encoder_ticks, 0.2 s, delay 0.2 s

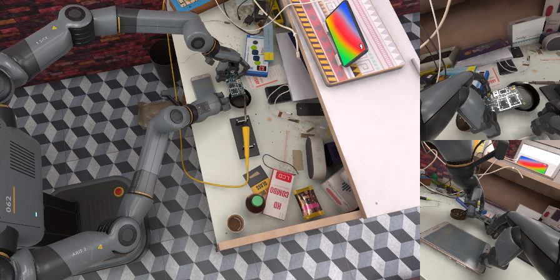R joints 51 0 -64 63 -6 -51 86, 639 220 34, 28 31 -91, 94 10 32, 44, tips 17 16 124, 26 77 125, 6 77 125, -15 77 121. L joints 56 59 -63 53 -81 38 -165, 726 304 37, 1 -38 -93, -98 -20 7, 28, tips 17 -17 108, 27 -77 109, 6 -45 64, -14 -43 56. Torso joints 567. Camera 531 -257 1033, 6 33 -94, 98 -21 -1
2634,2044,1315,2769,1984,1473,3026,44,17,16,124,26,77,125,6,77,125,-15,77,121,2680,2716,1329,2647,1132,2481,175,28,17,-17,108,27,-77,109,6,-45,64,-14,-43,56,567

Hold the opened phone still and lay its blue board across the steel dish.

2634,2041,1313,2761,1979,1478,3030,46,16,15,124,26,78,125,6,77,125,-16,77,121,2718,2673,1298,2640,1081,2473,250,13,18,-27,106,26,-66,105,6,-45,64,-13,-43,56,567
